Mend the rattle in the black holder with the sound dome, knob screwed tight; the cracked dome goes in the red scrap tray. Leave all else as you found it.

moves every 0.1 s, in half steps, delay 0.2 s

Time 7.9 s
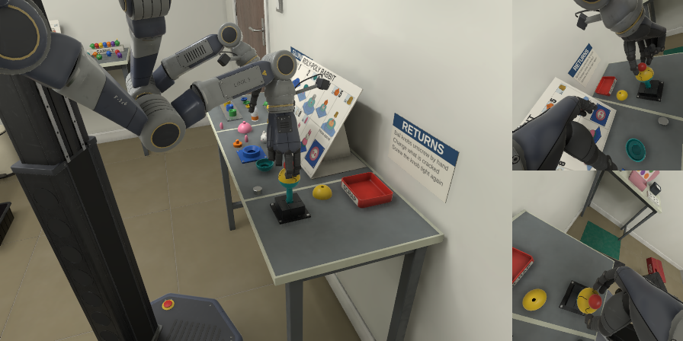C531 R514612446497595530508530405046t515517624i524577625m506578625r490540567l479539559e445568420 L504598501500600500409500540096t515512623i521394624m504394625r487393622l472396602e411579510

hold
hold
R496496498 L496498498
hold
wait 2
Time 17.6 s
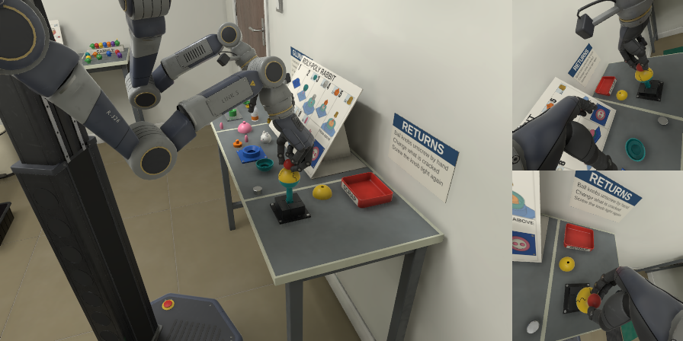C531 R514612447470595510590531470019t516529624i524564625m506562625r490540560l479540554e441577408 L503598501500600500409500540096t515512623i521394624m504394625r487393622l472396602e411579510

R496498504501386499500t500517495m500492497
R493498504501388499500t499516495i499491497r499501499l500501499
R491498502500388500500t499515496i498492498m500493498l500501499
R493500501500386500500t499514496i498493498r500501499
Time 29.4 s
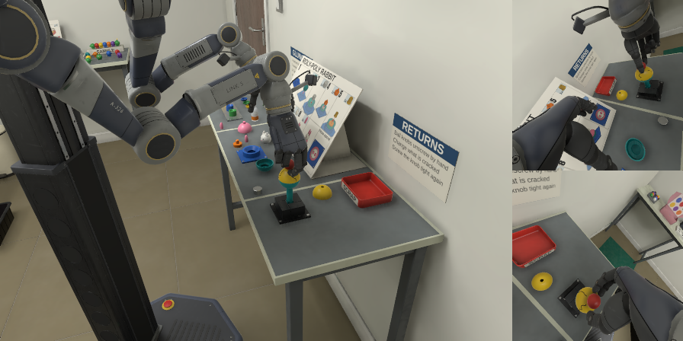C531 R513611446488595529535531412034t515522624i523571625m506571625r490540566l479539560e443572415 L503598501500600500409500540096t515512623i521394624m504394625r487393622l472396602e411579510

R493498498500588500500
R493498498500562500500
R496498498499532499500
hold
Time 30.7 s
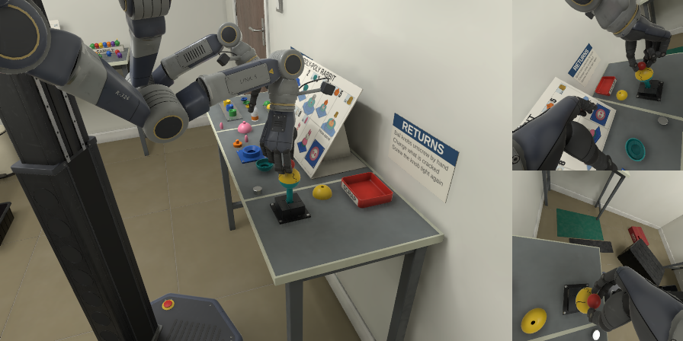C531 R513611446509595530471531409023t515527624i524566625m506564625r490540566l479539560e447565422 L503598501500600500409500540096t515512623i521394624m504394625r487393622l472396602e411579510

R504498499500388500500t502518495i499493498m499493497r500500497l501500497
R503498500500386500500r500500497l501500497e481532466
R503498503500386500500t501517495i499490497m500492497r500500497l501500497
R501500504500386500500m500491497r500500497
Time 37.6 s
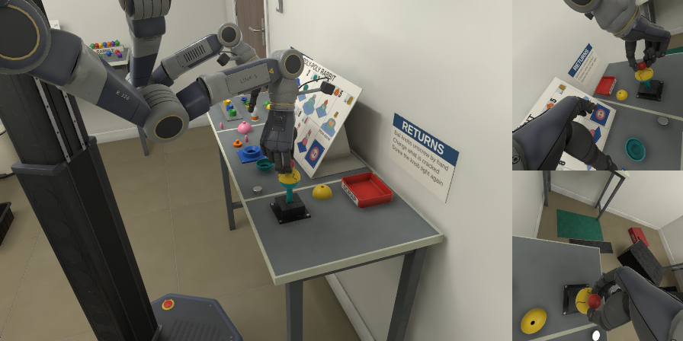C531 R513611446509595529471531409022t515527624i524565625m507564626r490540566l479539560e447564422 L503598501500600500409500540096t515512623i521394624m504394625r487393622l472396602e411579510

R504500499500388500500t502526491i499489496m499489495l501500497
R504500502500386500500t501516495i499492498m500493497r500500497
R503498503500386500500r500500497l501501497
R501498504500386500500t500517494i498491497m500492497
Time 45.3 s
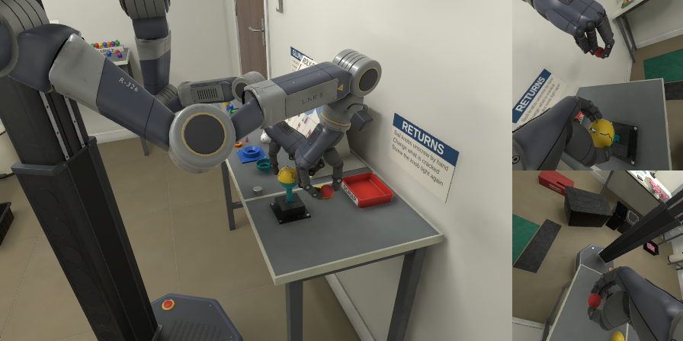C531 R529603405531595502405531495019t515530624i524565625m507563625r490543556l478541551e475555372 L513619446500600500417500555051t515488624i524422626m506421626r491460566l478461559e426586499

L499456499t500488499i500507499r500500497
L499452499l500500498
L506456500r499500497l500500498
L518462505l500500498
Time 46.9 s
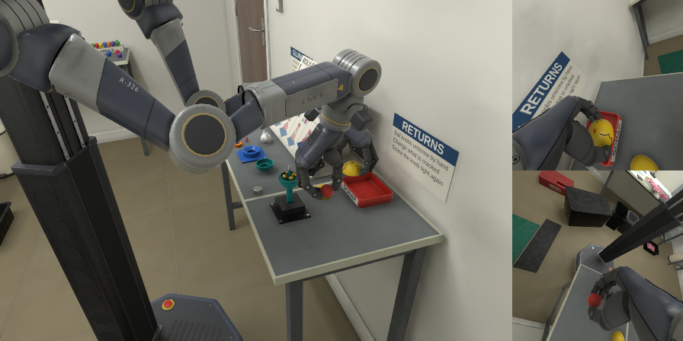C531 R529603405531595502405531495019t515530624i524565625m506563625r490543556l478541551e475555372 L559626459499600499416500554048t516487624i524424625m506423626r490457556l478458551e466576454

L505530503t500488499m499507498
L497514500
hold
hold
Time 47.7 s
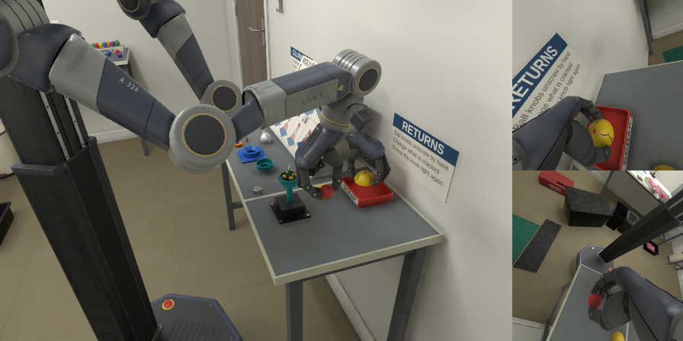C531 R529603405531595502405531495019t515530624i524565625m506563625r490543556l478541551e475555372 L567636462500600500415500553048t516487624i524424625m505423625r490457556l478458551e473573457

L496528498
Rt504520494 L496526498
L497522500
L497512500
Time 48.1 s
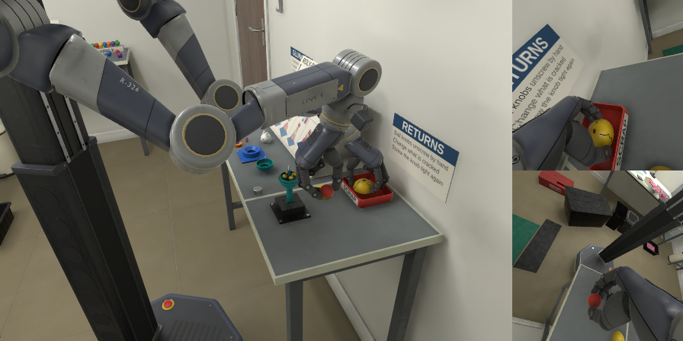C531 R530603405531595502405531495019t515530624i524565625m506563625r490543556l478541551e475555372 L566643461499600500415499553048t516487624i524424625m505423625r490457556l478458551e474573458

hold
Rt503519493
hold
Lt500491499i499503500m501504499
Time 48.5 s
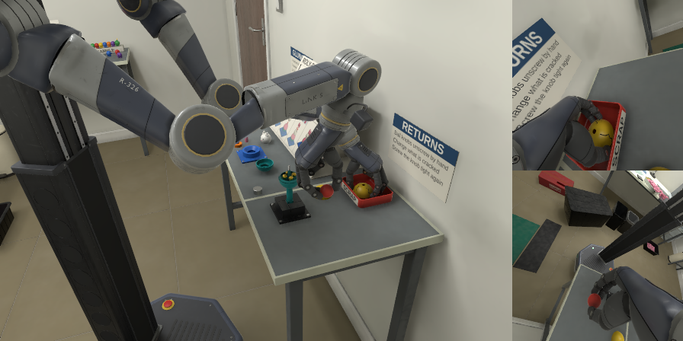C531 R529603405531595502405531495019t516530624i524565625m506563625r490543556l478541551e475555372 L566645461500600500415500553048t516487624i524424625m505423625r490457556l478458551e474573459

L497500500t500497500i500501500m500501500
L497498500t500501500i500499500m500499500
Rt503520493i497487496 Lt500502500i500498500m500498500
Rt502514496i498491497m501495498l500501500 L497494500t500503500i500496500m500497500
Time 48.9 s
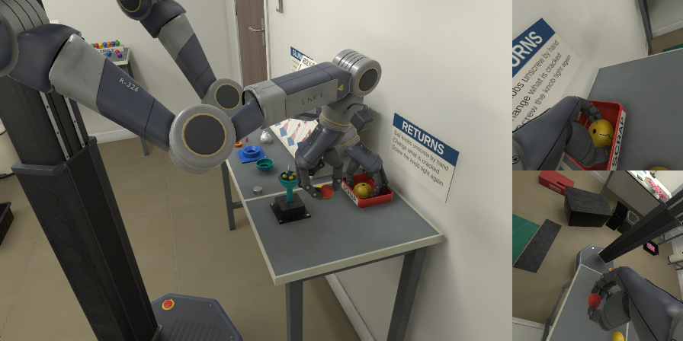C531 R529603405531595502405531495019t516530624i524565625m506563625r490543556l478541551e475555372 L566645461500600500415500553049t516488624i524424625m506423625r490457556l478458551e474573459

L497478500t500504500i500495500m500496500
L497462500t500502500i500494500m500495500r500502504l501502503
L494452500r500501503l500501503
L484448501r500502507l500501504
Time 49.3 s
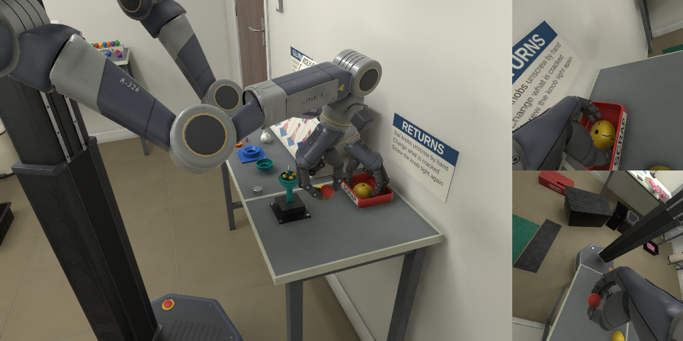C531 R530603405531595502405531495020t516529624i523565625m507563625r490543556l478542551e475555372 L567643461500600500415500553057t516491624i524419625m506419625r490457556l478458551e474573458

L459460502500506500500r500500504l500501502
L430476506500512500500r500500504l501502504e449526494
L410488511500518500500r500500502l501501504e433532504
L403492509499518501500r500500502l501501503e426536516
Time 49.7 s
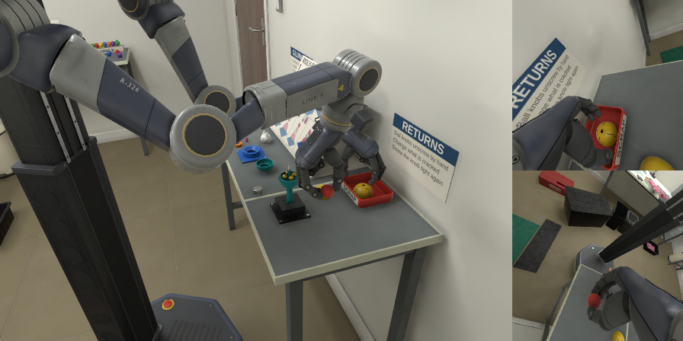C531 R530603405531595502405531495020t516529624i523565625m507563625r490543556l478542551e475555372 L561634462500600500417500555060t516491624i524416625m506416625r490459563l478460555e469575456

L412498509499516501500t499499500r500500502l500500502e432532523
L429508508499514501500e443524524
L456520505r500501501
L480528502
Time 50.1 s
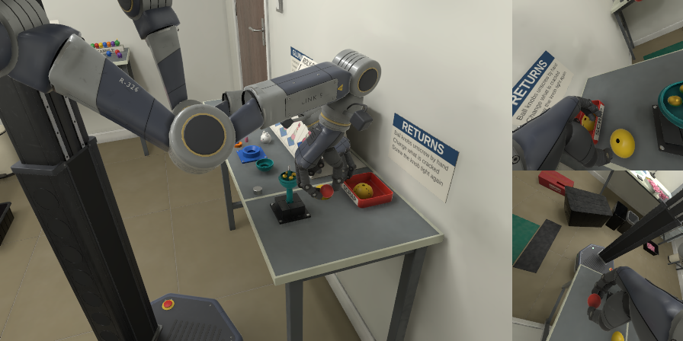C531 R529603405531595502405531495020t516529624i523565625m507563625r490543556l478542551e475555372 L542632464500600500424500565060t515491624i524416625m506416625r490459565l479461559e453583459

L493518498
L497506500
hold
Rt501515496
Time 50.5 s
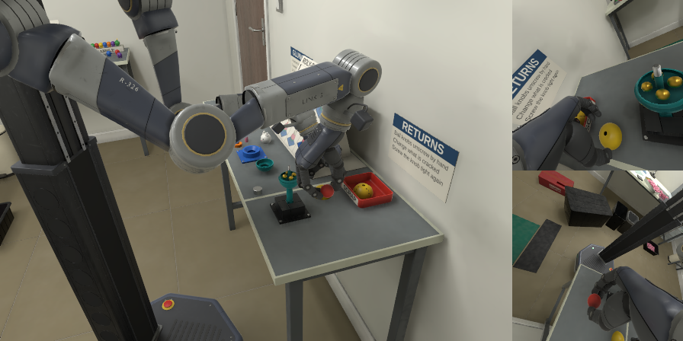C531 R530603405531595502405531495020t516529624i523565625m507563625r490543556l478542551e475555372 L538637464500600500426500567060t515491624i524416625m506416625r490460566l478461560e448585462

L497500500t500504500i500496500m501496500
L497516500t500506500i500493500m501494500
L497530500
L497532500
L497528500
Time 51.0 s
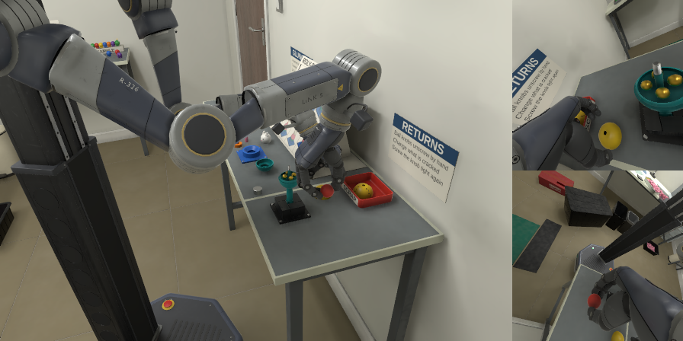C531 R529603405531595502405531495020t515529624i523565625m507563625r490543556l478542551e475555372 L538638465500600500425500567066t515494624i524413625m506413625r490460566l478461560e448585462

L497524500
L497520500
L499512499
hold
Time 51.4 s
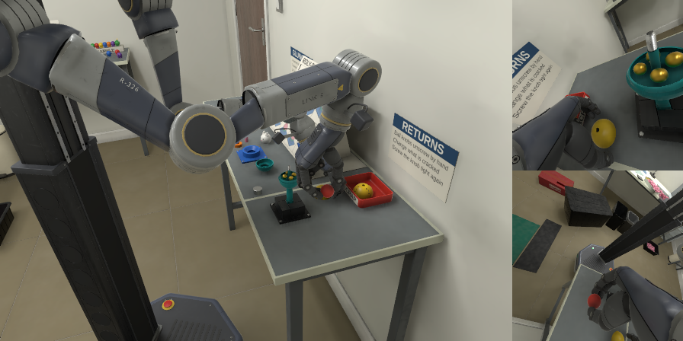C531 R529603405531595502405531495020t515529624i523565625m507563625r490543556l478542551e475555372 L538645465499600500425500567072t515496624i524410625m507410625r490460566l478461560e448585463

hold
Lm499498501
Lt500495500i500506500m499504501
L497500500t500488500i500513500m500512500
Lt500488500i500513500m500512500
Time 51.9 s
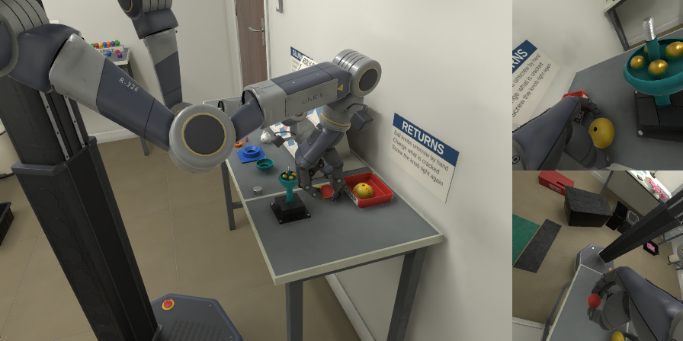C531 R529603405531595502405531495020t515529624i523565625m507563625r490543556l478542551e475555372 L538646464500600500425500567071t515496624i524410625m506411625r490460566l478461560e448585463

Lt500498500i499501500m500501500
Lt501494500i499502500m500501500r500500499l501500499
Lt501489499i499505500m500503499r500500497l501500497
L499496499t501488499m500505500
L499480499t501488498i500506499m500506499r500500497l501500497
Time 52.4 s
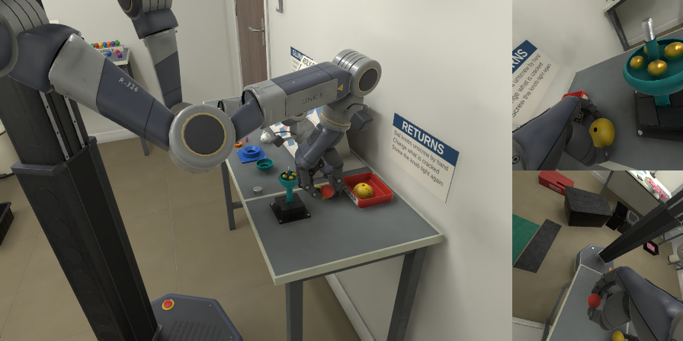C531 R529603405531595502405531495020t515529624i523565625m507563625r490543556l478542551e475555372 L538646465500600500425500567053t515487624i524420625m506420625r490460566l478461560e448585463

L499460499i500507499m500506499r500500497l501500497
L492442497e495498494
L486432494t500489499m500506499r500500497l500500498e492500494
L478424485l500500498e480504502
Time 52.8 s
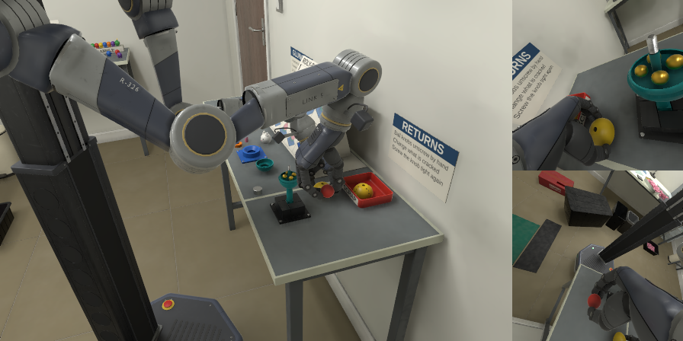C531 R530603405531595502405531495020t515529624i523565625m507563625r490543556l478542551e475555372 L538642464500600500425500567048t515484624i524422625m506421625r490460562l479461556e447585463

L466418477500498500500r500499497e468506510
L454410466500496500500e459508518
L443408460500496500500l500499499
L437412457500496500500
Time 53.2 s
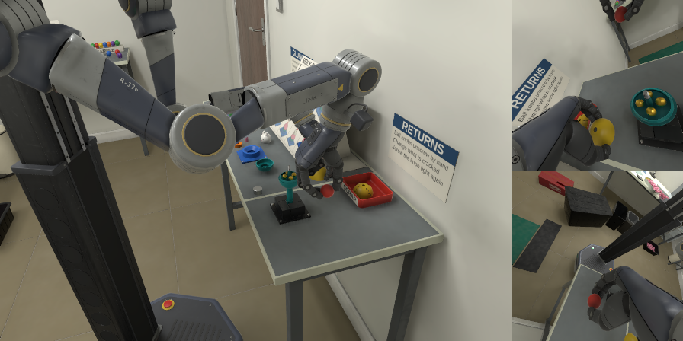C531 R529603405531595502405531495020t515529624i523565625m507563625r490543556l478542551e475555372 L534626461500600500425500566047t515484624i524423625m506422625r490460559l479461553e442586464

L436422456499496501500r499499499l500499499
L439452456499496501500
L447484462
Rt500515495i499492498 L464510475500498503500t501488498r500499499l500499499
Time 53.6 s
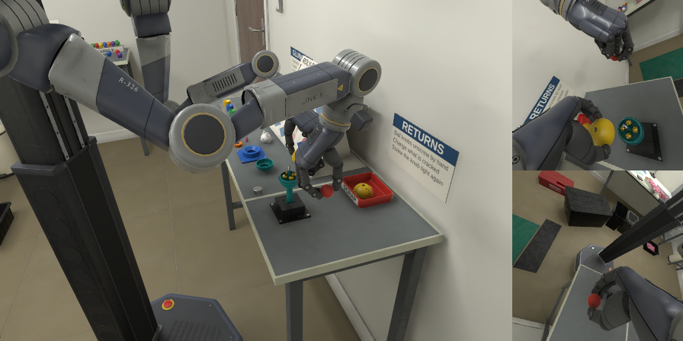C531 R529603405531595502405531495020t515529624i523565625m507563625r490543556l478542551e475555372 L523609454501600500423501564047t515484624i524423625m506422625r490459558l479460552e433588473

L481526488
L493532495
L496530498
L497518500
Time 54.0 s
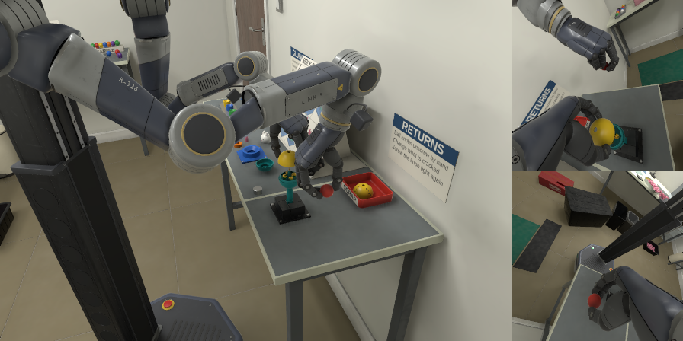C531 R529603405531595502405531495020t515529624i523565625m507564625r490543556l478542551e475555372 L513607447500600500422500562047t515484624i524423625m506422625r490458556l478459551e428588487

Rt502516496m499493498
Rt503516495i499491497
Rt503517495i499490497
Rm500492497 L497500500
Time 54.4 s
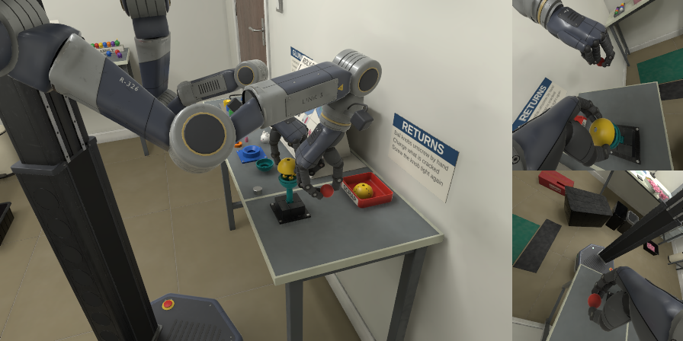C531 R530603405531595502405531495020t514530623i523565625m507564625r490543556l478542551e475555372 L513612447499600500422500562047t515484624i524423625m506422625r490458556l478459551e427588491

Rt502518495 L499506499
Rt502518494 L499514499
Ri498489497 L499516499
L499516499
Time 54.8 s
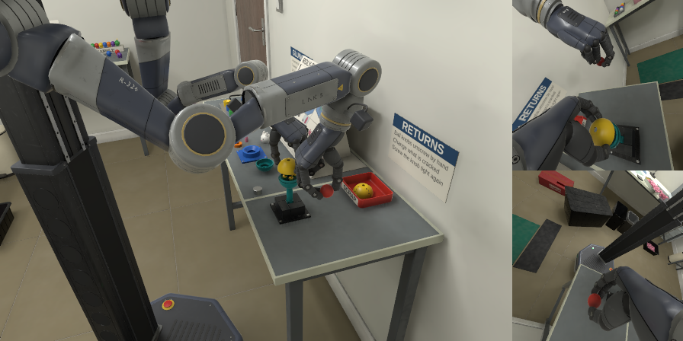C531 R529603405531595502405531495019t515530624i524565625m507564625r490543556l478542551e475555372 L513613447499600500422500562047t515484624i524423625m506422625r490458556l478459551e427588492

L499514499
L497514500
L497514500
Rt503519494m499491497 L497514500
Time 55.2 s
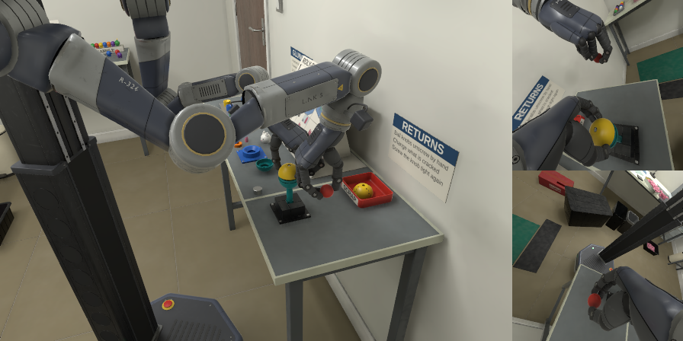C531 R529603405531595502405531495019t515530624i523565625m507564625r490543556l478542551e475555372 L513616446499600500422500562047t515484624i524423625m506422625r490458556l478459551e427587493

L497508500
hold
hold
Rt503518494m500493496 Lt501494500i499503500m500503500
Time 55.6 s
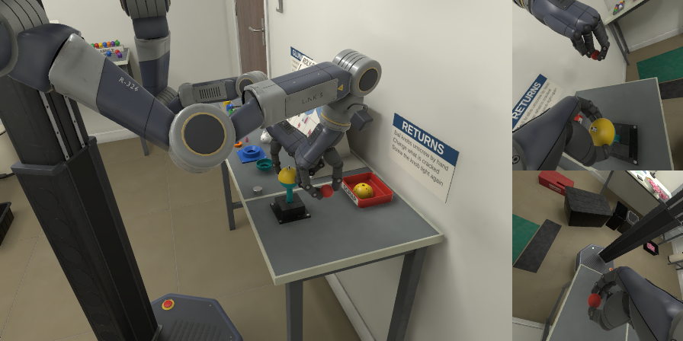C531 R529603405531595502405531495019t515530624i523565625m506563625r490543556l478542551e475555372 L513619446499600500422500562047t515484624i524423625m506422625r490458556l478459551e426587495

Lt500501500i500501500m500501500
L497498500t500501500i500498500m500498500
L497492500t500502500i500497500m500497500
Rt503520494i498488496m500492498 L499478499t500503500i500496500m500496500
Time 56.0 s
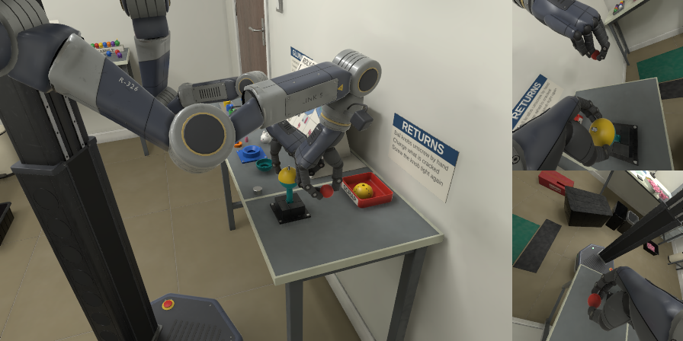C531 R529603405531595502405531495019t515530624i523565625m506563625r490543556l478542551e475555372 L513619446500600500422500562048t515485624i524422625m506421625r490458556l478459551e426587495

Rt503520493m500492497 L499460499t500508500i500492500m500492500r500501502l500501501
L497442503t500511500i500489500m500490500r500503503l501503503
R496498501i499488496 L498434510500498500500r500501506l501502505
R492498512500496500500t502519494m500492497e501496501 L498444537501490499500r500500504
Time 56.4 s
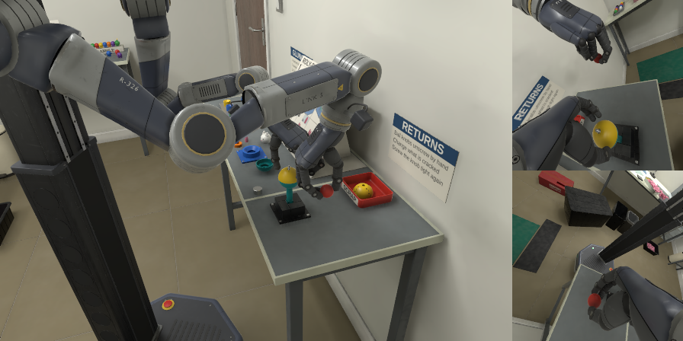C531 R529603405531595501405531495019t515530624i523565625m506563625r490543556l478542551e475555372 L513614446499600500422500562058t515490624i524417625m507416625r490458557l478459551e427588492

R486498529500492500500e506490500 L499460568501482499500t500501500r500501503
R477496553500488500500e510486508 L501476596500476500500r500500502l500500502e491498516
R469494571500482500500e509488522 L500486613500474500500r500500502
R463494584500478500500t502518494i498489496m500493497e510486532 L499490619500472500500r500500502l500500502
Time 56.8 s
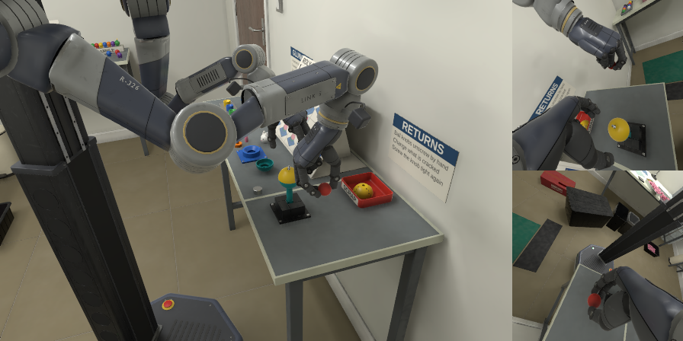C531 R529603407531595502405531493019t515530624i524565625m506563625r490543556l478542551e476554373 L513604452500600500419500558074t515498624i524409625m507409625r490460562l479461556e428588487

R460494593500476500500e511482542 L502490619500470500500r500500502
R460494593500476500500e507484550 L502490613500472500500r500500502l501500502
R461496586501478499500 L500490608500474500500e563506379
R466498573503480500500 L498492596501476501500e592496372
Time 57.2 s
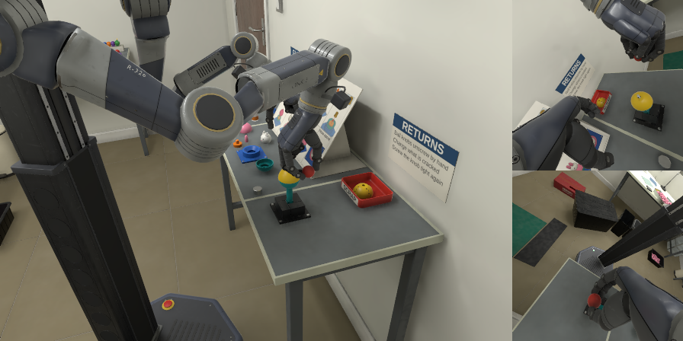C531 R522602423530595506407531480019t515530624i523565625m507563625r490543556l478542551e478551379 L514600477500600500409500541074t515498624i524409625m507409625r490460564l478461558e425588490

R471502561501482501500t503519493m499492497 L501490582503478500500e595486414
R479510543500488500500 L503494560503484500500
R487518525 L499496538503490500500
R492522510500498500500t503520493i498487496m500491497 L498496518
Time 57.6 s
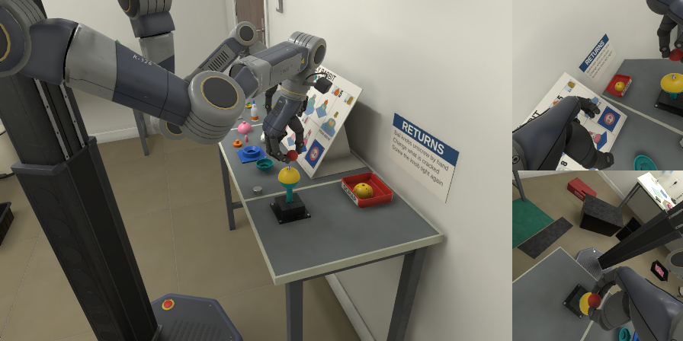C531 R514602443528595512412531464019t515530624i523565625m507563625r490543556l478542551e478549390 L515598501500600499402500520074t515498624i524409625m507409625r490460566l479461559e441587468

R496522501
R497514497t503521493 L497498497500500500500
R497506497m500491496 L497498497
Rt503520493
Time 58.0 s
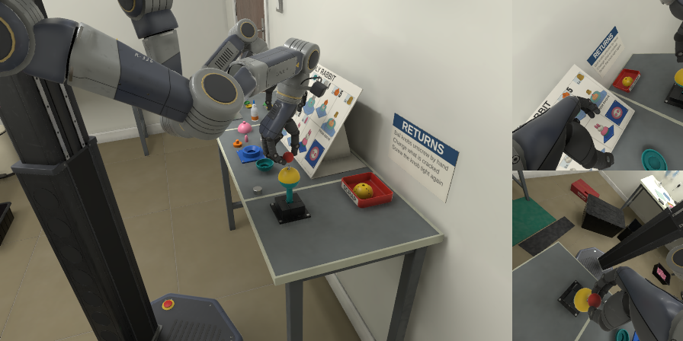C531 R513606447528595512413531461019t515530623i523565625m506563625r490543556l478542551e477550394 L515598507500600500401500516074t515498624i524409625m507409625r490460566l479461559e446586466

Rt503520494
hold
R499500501
R500504503t502519493i499488496m500493497
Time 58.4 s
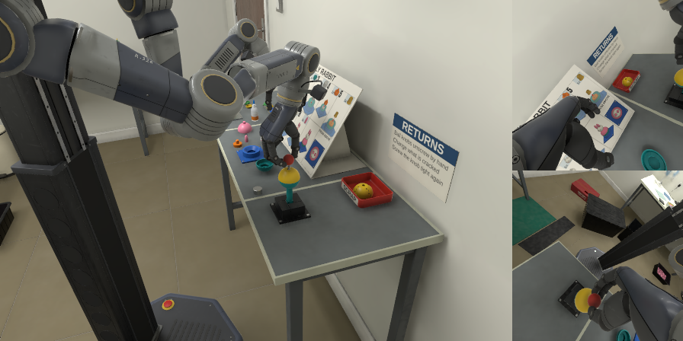C531 R513608447528595512413531461019t515530623i523565625m506563625r490543556l478542551e477550394 L515598507500600500401500516074t515498624i524409625m507409625r490460566l479461559e446586466

R500508500t502519494i499489497
R499510499
R499510499i498489496
R497510497
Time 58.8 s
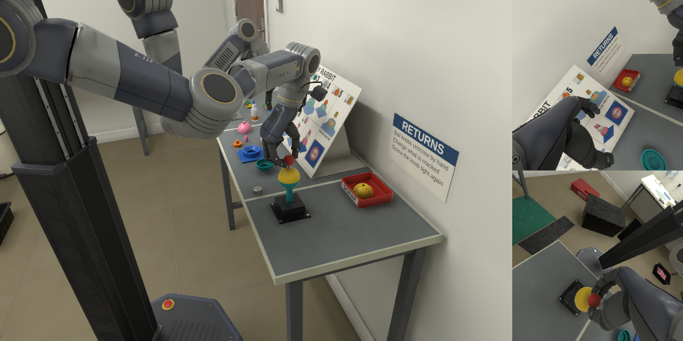C531 R513609447528595512413531462019t515530624i524565625m507563625r490543556l478542551e476550395 L515598507500600500401500516074t515498624i524409625m507409625r490460566l479461559e446586466

R496506498501508499500
R497502500501520499500
R499498501500536500500
R499498501500550500500t503520493
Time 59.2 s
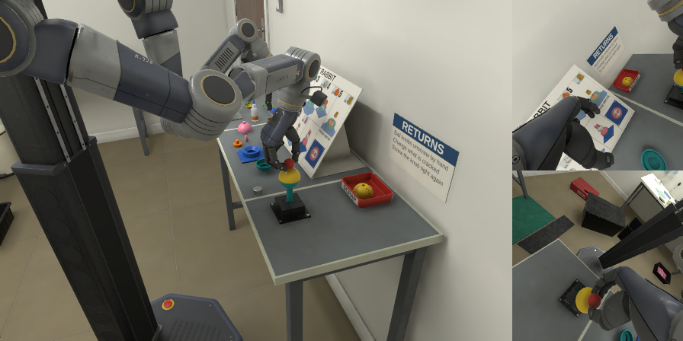C531 R513611447529595512412531463019t515530624i524564624m507563625r490543556l478542551e476551395 L515598507500600500401500516074t515498624i524409625m507409625r490460566l479461559e446586466

R497498503500576500500
R497498503501598499500
R500498503501610499500
R500498503500612500500t504521493i498488496m499492497
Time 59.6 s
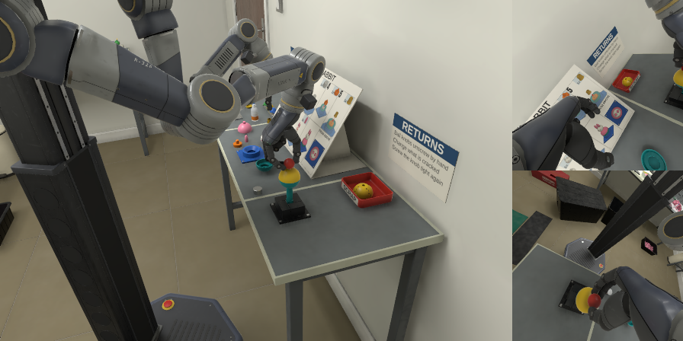C531 R513611447531595500405531500019t515530624i524564624m507563625r490543556l478542551e475553394 L515598507500600500401500516074t515498624i524409625m507409625r490460566l479461559e446586466

R501498501500612500500e482530468
R501500501500612500500
R503500500500612500500
R503498500500614500500
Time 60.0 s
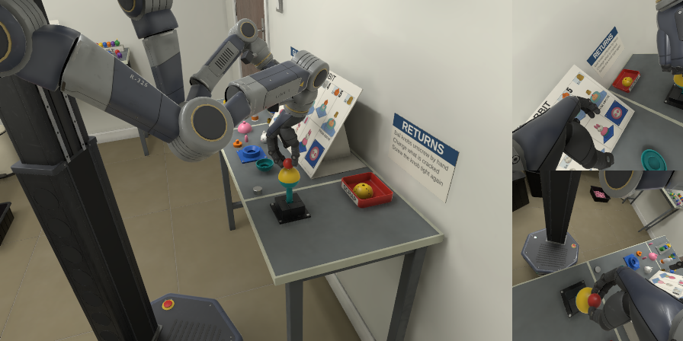C531 R514611447521595477436531570019t515530624i524565624m506563625r490543556l478542551e471560388 L515598507500600500401500516074t515498624i524409625m507409625r490460566l479461559e446586466

R503498497499614499500
R503500497499612499500
R502500496500612500500
R500498497500612500500
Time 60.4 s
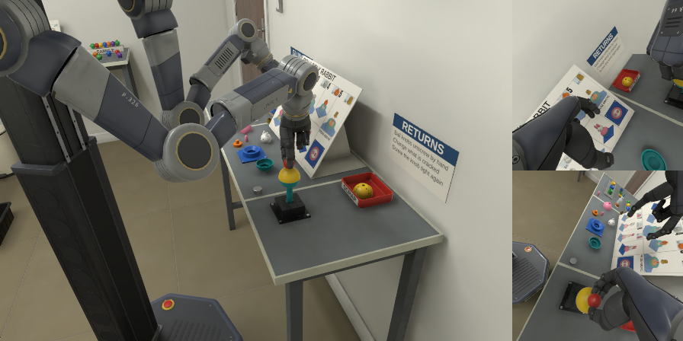C531 R514611447497595469510531594019t515530624i524565624m506563625r490543556l478542551e465568383 L515598507500600500401500516074t515498624i524409625m507409625r490460566l479461559e446586466

R499500496500612500500
R500500494500614500500
R500498494500614500500
R497500494500612500500e497500527
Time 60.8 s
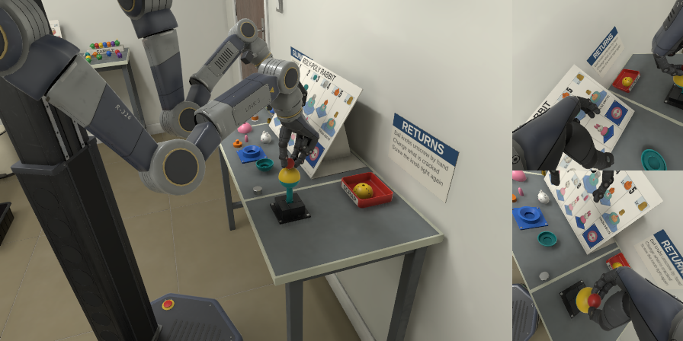C531 R514611447477595479571531563019t515530624i524565624m506563625r490543556l478542551e458573384 L515598507500600500401500516074t515498624i524409625m507409625r490460566l479461559e446586466

R495500494499612499500
R495500494499612499500
R495500494500612500500
R493500495501614501500
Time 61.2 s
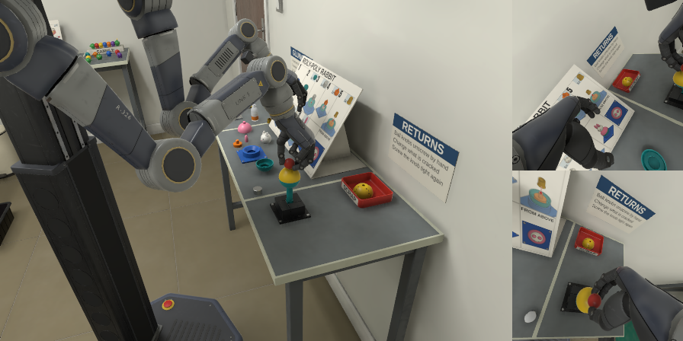C531 R514611447469595504594531489019t515530624i524565624m506563625r490543556l478542551e456574389 L515598507500600500401500516074t515498624i524409625m507409625r490460566l479461559e446586466

R493500498500614500500
R493498498500612500500
R493498498500612500500
R492500500500610500500
